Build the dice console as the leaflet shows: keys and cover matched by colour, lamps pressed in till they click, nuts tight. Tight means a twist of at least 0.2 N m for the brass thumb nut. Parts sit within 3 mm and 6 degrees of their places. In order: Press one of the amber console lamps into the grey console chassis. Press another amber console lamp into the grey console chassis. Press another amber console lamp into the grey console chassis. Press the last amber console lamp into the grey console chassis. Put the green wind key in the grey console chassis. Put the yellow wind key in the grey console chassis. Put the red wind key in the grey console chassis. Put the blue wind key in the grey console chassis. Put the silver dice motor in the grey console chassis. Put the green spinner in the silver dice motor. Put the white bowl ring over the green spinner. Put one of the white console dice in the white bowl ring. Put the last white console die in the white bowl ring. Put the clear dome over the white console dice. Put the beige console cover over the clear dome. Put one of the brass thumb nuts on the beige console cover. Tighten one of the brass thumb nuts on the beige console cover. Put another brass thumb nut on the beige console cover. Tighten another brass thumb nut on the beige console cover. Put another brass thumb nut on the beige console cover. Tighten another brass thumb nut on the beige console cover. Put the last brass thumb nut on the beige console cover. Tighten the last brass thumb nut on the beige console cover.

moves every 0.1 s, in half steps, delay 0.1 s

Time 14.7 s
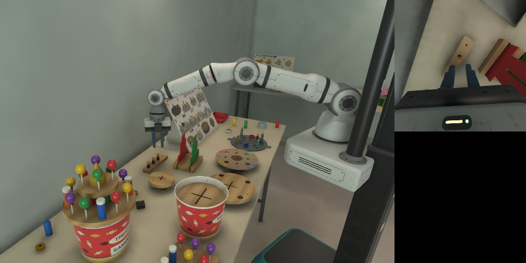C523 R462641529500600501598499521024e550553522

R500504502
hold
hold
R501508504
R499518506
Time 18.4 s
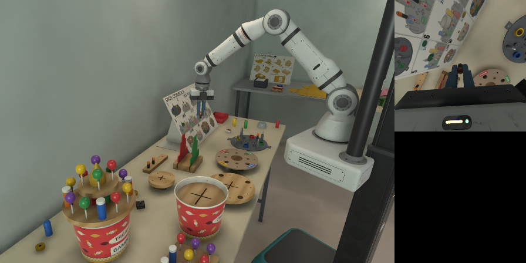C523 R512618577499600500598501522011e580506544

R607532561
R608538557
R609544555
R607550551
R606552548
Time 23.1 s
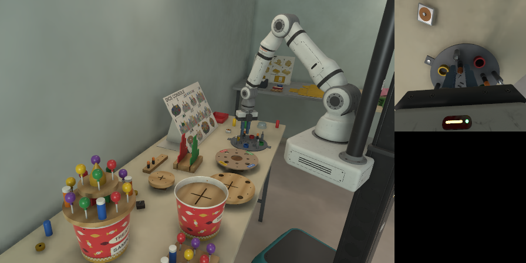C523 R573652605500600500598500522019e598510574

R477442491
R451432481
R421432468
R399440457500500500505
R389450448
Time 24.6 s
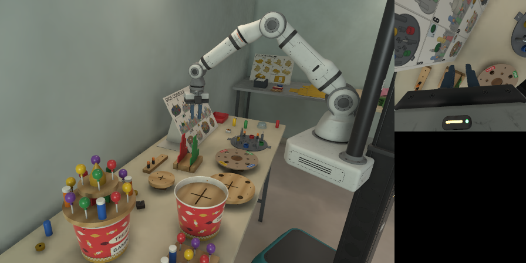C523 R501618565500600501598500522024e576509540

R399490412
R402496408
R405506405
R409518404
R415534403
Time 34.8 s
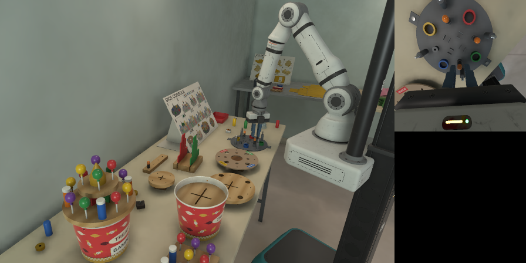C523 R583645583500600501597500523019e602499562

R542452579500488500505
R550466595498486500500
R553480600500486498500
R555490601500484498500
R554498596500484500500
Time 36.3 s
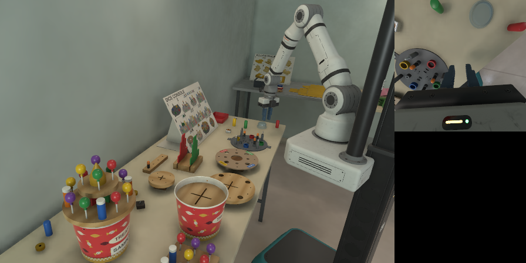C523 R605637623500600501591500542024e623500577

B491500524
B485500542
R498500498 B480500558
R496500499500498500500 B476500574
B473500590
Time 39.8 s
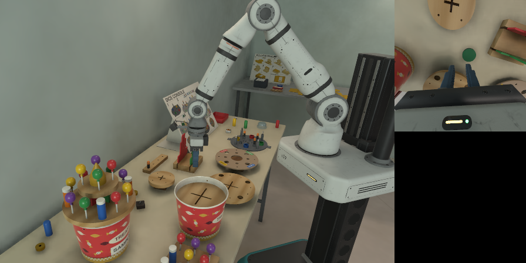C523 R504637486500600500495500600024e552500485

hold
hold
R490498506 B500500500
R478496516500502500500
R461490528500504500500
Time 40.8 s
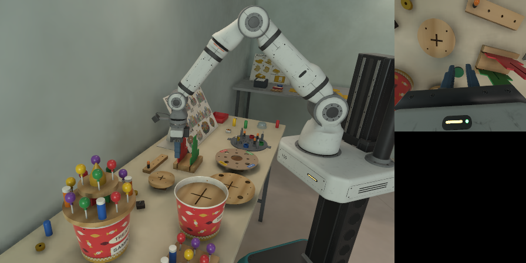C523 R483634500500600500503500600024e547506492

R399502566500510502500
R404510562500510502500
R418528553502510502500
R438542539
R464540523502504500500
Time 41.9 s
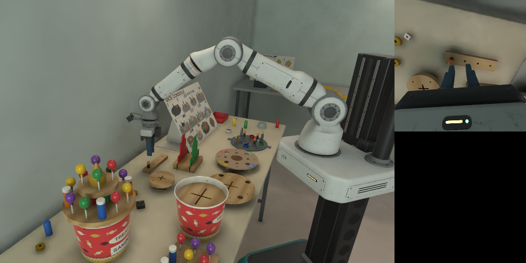C523 R456643518500600500513500599024e531531503

R497506487500498500500
R493514476
R492530472500496500500
R493542476
R497544485500498500500
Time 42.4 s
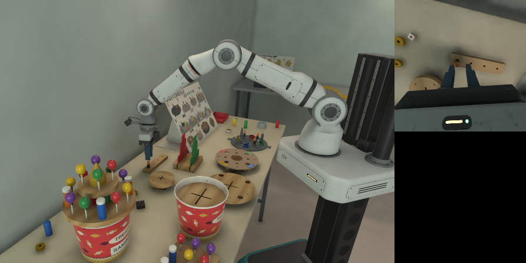C523 R454647513500600500510500599024e529534500

R499534494
R500518498
hold
hold
R500500500500500500476
hold
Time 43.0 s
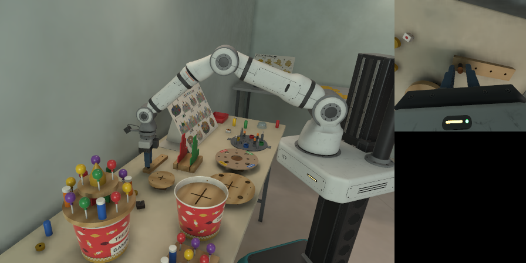C523 R454653512500600500510500599024e527539500

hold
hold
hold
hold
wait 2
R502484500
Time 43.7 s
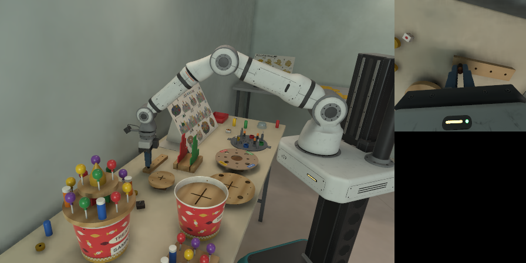C523 R454653512500600500510500599011e527539500

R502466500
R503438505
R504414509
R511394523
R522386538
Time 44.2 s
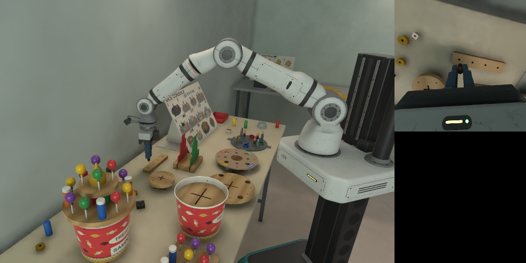C523 R454642513499600500510500599011e530531500

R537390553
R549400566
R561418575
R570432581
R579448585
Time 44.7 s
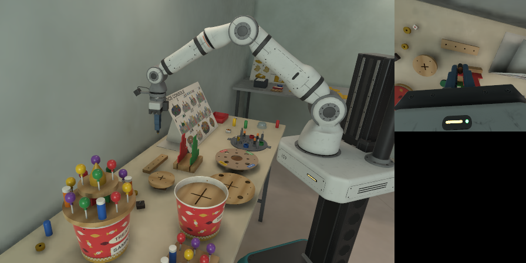C523 R465615527499600500510500599012e544512505

R587460585
R596474583
R600484582
R603494579
R604502577
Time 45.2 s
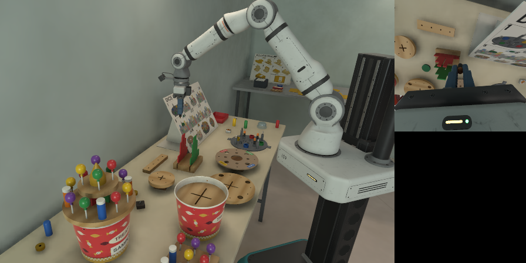C523 R489605549499600500510500599011e560499514

R607510571
R610516568
R609522563
R609528561
R610536557
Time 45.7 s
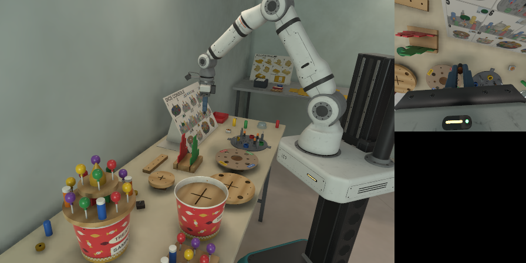C523 R517608568499600500510500599011e574493522

R611542554
R610548549
R609554545
R604564540
R597570534
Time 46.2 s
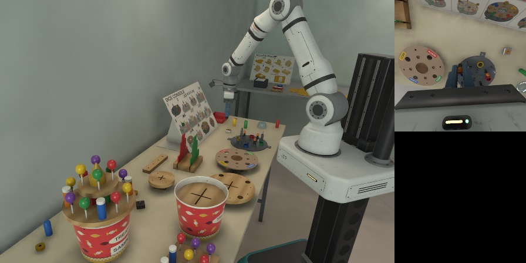C523 R546620582499600500510500599011e584493532

R580576526
R560574517
R535560510
R516540504
R504520501
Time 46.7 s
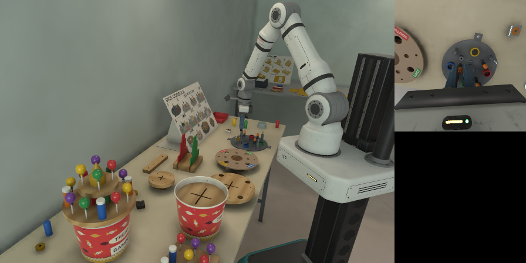C523 R565639588500600500510500600011e588501545

hold
hold
hold
R502512500
R504528501500498500500
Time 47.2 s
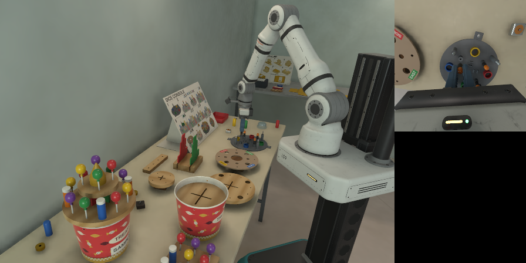C523 R565641588500600500510500600011e587502547

R504536501
R500532500
R500520500
hold
hold
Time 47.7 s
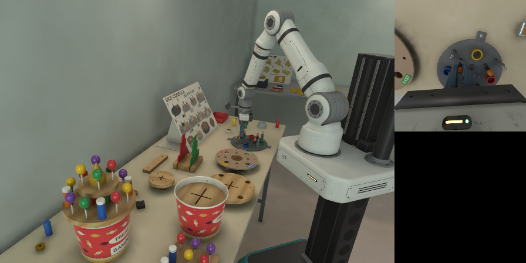C523 R566649588500600500509500600011e585507551

hold
R500500500
R500504500
R500506500
R498506500
R498506500
R500506500
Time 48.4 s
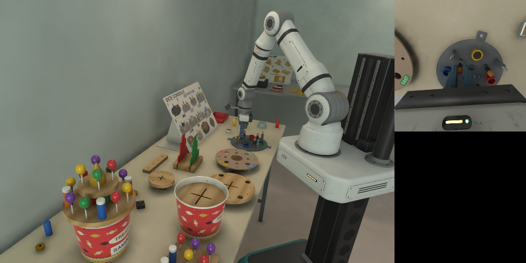C523 R566650588500600500509500600011e585508552

R500508500
R500510500
R500512500
R500514500
R500518500
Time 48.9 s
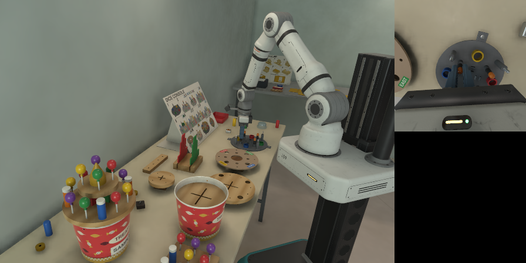C523 R566651588500600500509500600011e584509553

R500520500
hold
hold
R500504500
R500498500
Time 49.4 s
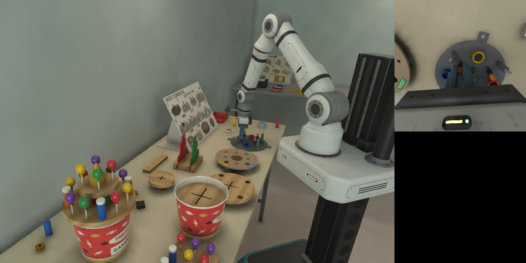C523 R566653588500600500509500600011e584510553

R500496500
hold
hold
R500500500 B500500500
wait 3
R500500500500500500510
R500500500500500500508
hold
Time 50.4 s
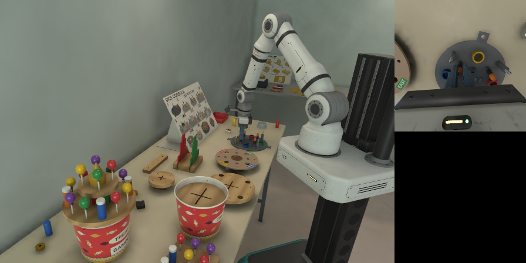C523 R566653588500600500509500600011e584510553

hold
R500494500
R500482500
R502468502
R504456511
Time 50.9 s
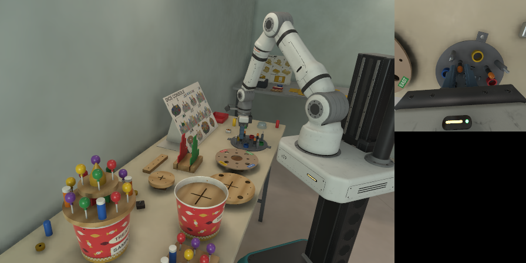C523 R566650588500600500509500600019e584509552

R509452531
R517460563
R523470591500500500515
R527482609
R528488615
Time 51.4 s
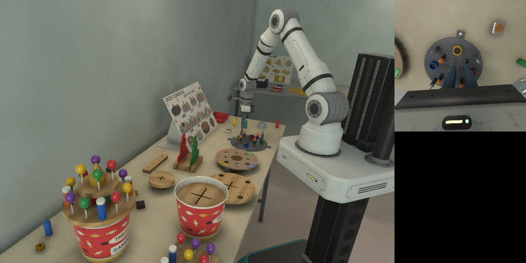C523 R570640603500600500509500600019e590506552

R529494615
R529498615
R529502615
R528506611
R525512598
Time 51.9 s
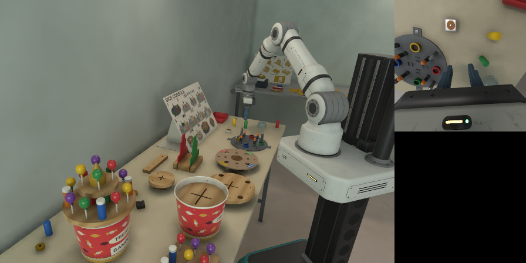C523 R578639634500600500509500600034e596518565

R518514576
R512516548
R505514524
R502508509
hold
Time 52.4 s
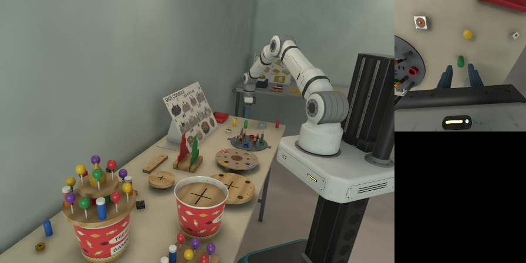C523 R581643648500600500509500600034e599531573

hold
R502510500
R504522501
R504538499
R502546498
R500542498
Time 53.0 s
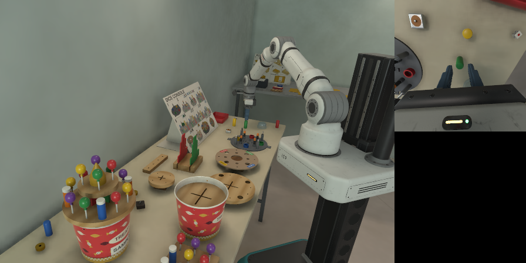C523 R582647648500600500509499600034e599534575

R500528500
R500512500
hold
R500500500
R500500498500500500466
hold
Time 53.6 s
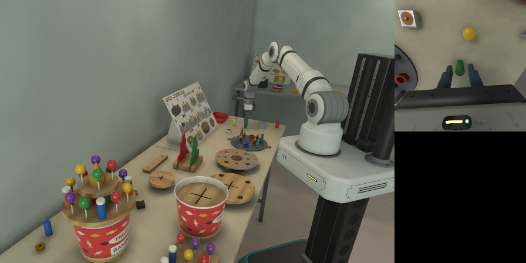C523 R582653648500600501509499600034e598538576

R500500500
hold
hold
hold
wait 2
R500488498
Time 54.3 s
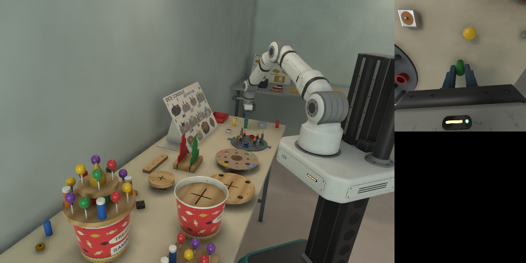C523 R582654648500600501509499600019e599538576

R501472494
R503452476
R509438453
R513430425
R517434405
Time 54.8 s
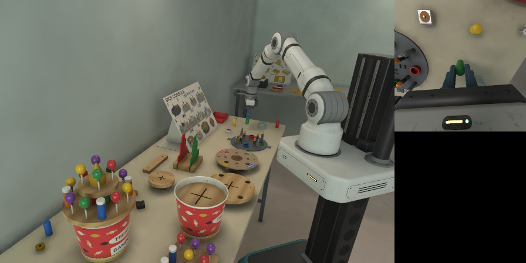C523 R584643641500600501509499600019e599528572

R520446392
R520460384
R521478380
R521494378
R521516380
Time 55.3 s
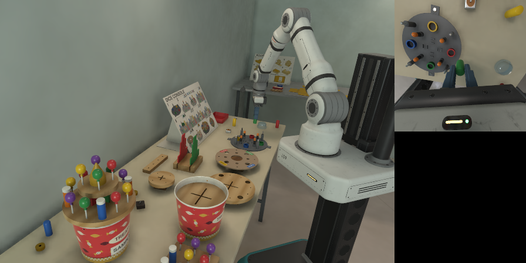C523 R589632612500600501509499600019e603504555

R519534387
R517550407
R513556431
R507548461
R502534484
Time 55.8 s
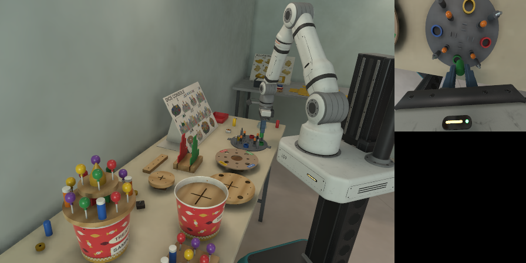C523 R593643588500600501509499600019e603500550

R501518496
hold
hold
hold
R500502500
R500504498
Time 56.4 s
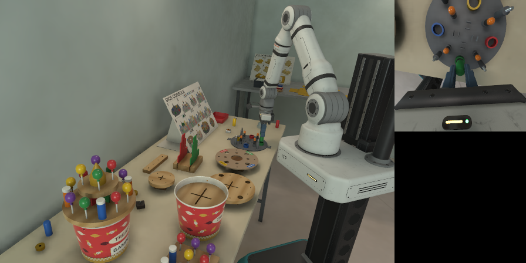C523 R593647587500600500509500600019e602502553

R500506498
R500506498
R500506500
R500506500
R500508500
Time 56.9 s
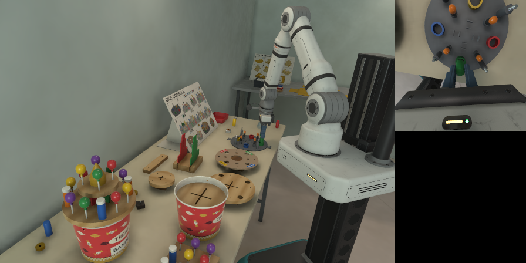C523 R593648586500600500509500600019e602503554

R500508500
R500510500
R500512500
R500512500
R500512500
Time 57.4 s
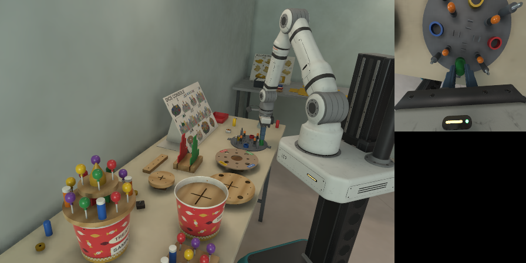C523 R593651587500600500509500600019e601505555

R500508500
hold
hold
R500502500500500500510
R500502500500500500508
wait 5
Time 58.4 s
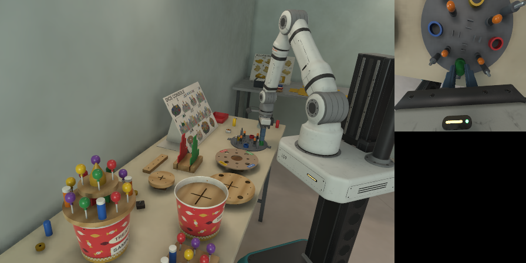C523 R593652587500600500509500600019e601506556

hold
R500496498
R500482500
R497468503
R492454517
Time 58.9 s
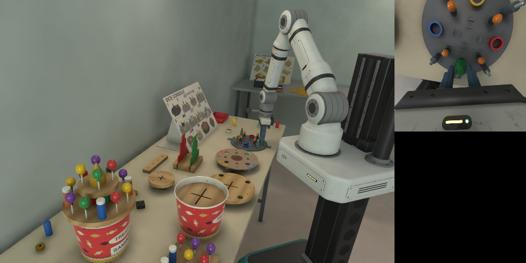C523 R593651586500600500509500600027e601505556

R486452536
R472458570
R457470601500500500507
R449482620
R448490624
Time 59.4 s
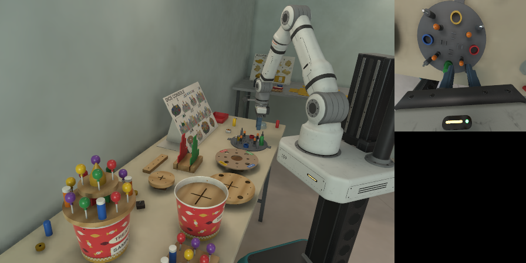C523 R588640600500600501509499600029e601503553

R447494625
R447498627
R447502627
R450506624
R454510613
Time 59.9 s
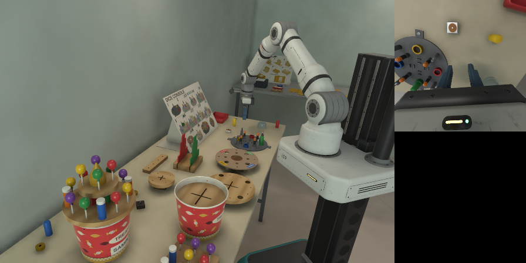C523 R574639633500600500509500600034e594520566

R460514598
R471518567
R483518537
R493510515
hold
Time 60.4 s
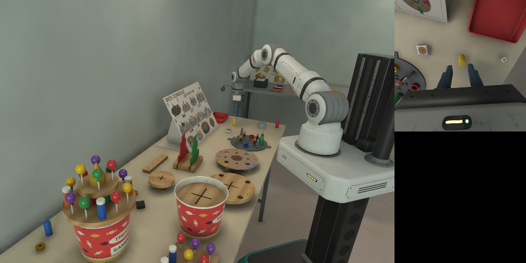C523 R565642655500600500509500600034e590542576

hold
R502502500
R504510501
R504520501
R504536501
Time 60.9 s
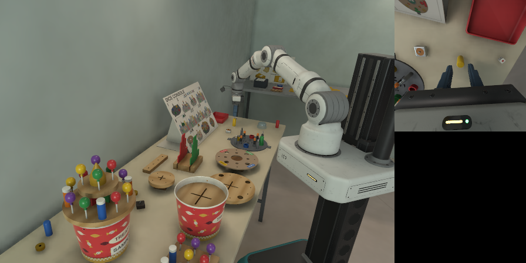C523 R565644655500600501509499600034e590543576

R502548500
R502544500
R500526500
R500512500
hold
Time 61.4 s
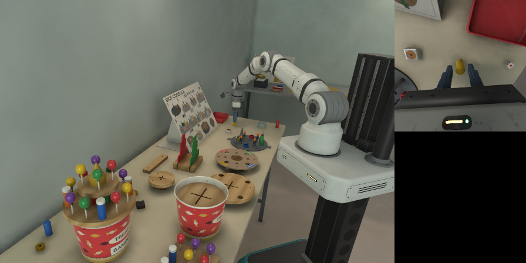C523 R566653656500600500509500600034e590550578

hold
R500498500500500500466
hold
R500500500
hold
hold
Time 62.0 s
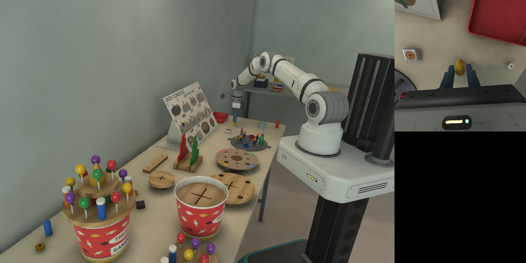C523 R566653656500600501509499600021e590550578

hold
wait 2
R498486500
R495470497
R483450484
R471442463
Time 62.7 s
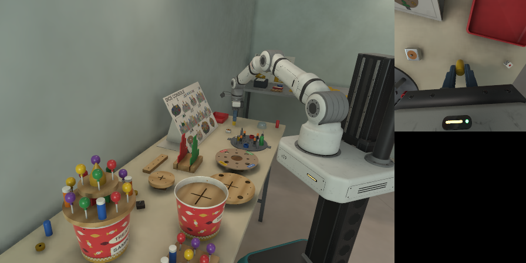C523 R565651656500600501509499600019e590548577

R472448426
R479462393
R492476373
R501488367
R510500365
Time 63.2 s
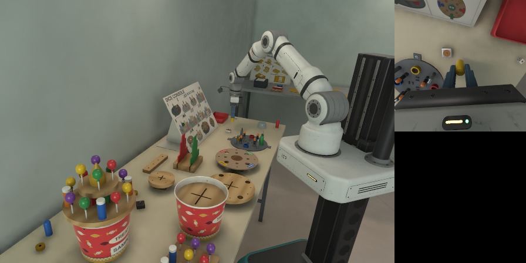C523 R559640634500600501509499600019e587524566

R513508368
R514520384
R513530407
R509532441
R507526471
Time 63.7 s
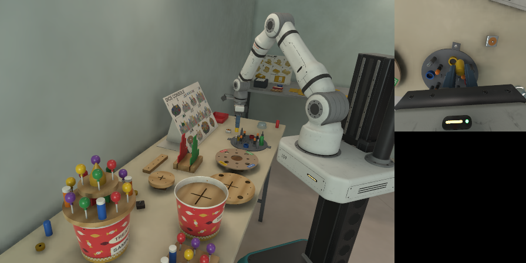C523 R562643603500600501509499600019e586509554

R502516490
hold
hold
hold
hold
R500504502
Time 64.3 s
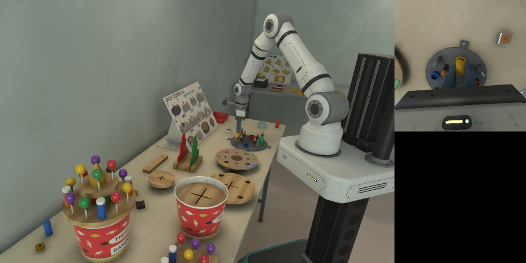C523 R563647599500600501509499600019e585510554

R500506502
R500506502
R500506500
R500506500
R500508500
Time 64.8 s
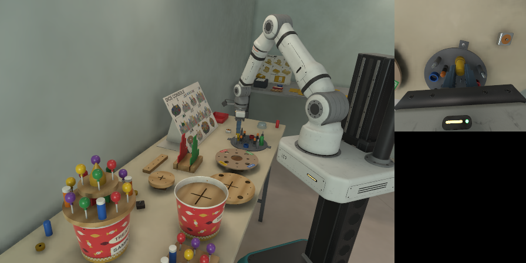C523 R563648600500600501509499600019e585511555

R500510500
R500512500
R500512500
R500510500
R500510500
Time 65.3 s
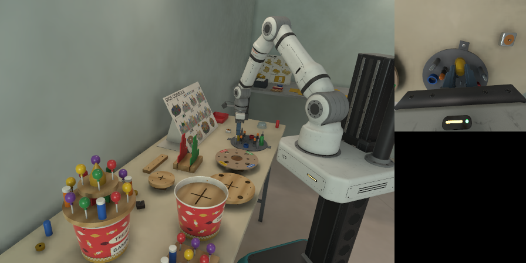C523 R563651600500600501509499600019e584513556

R500508500
hold
hold
R500502500500500500510
R500502500500500500508
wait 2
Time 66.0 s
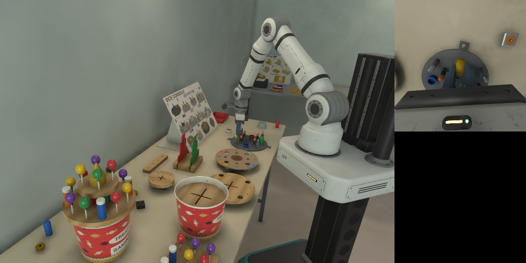C523 R563652600500600501509500600019e584514557

hold
R500498500
R500494500
R500484500
R502470500
